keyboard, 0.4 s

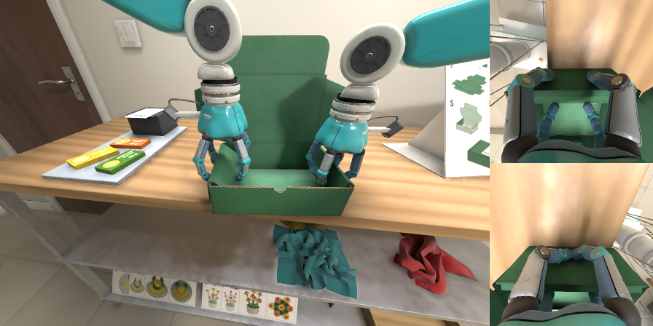R 173 207 276, -1 100 0, -70 -1 -72, 13, tips 0 -9 119, 9 0 119, 0 17 120, -16 0 120. L -38 181 278, 0 100 1, -69 -1 72, 64, tips 0 39 123, 42 0 123, 0 -38 123, -37 0 123. Base. Head 12 32. Camera 239, 0 53 85, 100 0 0

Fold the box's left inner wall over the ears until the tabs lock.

R> x12 index 1 0 0 middle 0 0 -1 L> a4 f14 x11 thumb 0 -5 -1 index -8 0 -1 middle 0 7 -2 ring 7 0 -2
